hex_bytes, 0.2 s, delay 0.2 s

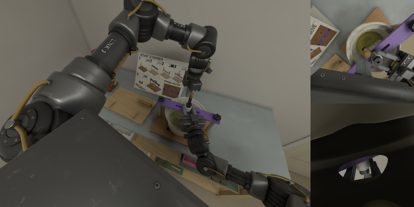R 183 507 382, -2 5 100, -100 0 -2, 37. L 182 460 440, 0 100 -1, 15 -1 -99, 0. Base. Head 37 51. Camera 719, 0 78 63, 100 0 0

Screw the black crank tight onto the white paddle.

800800800800800800C10858891805800800800FFF800800800800800
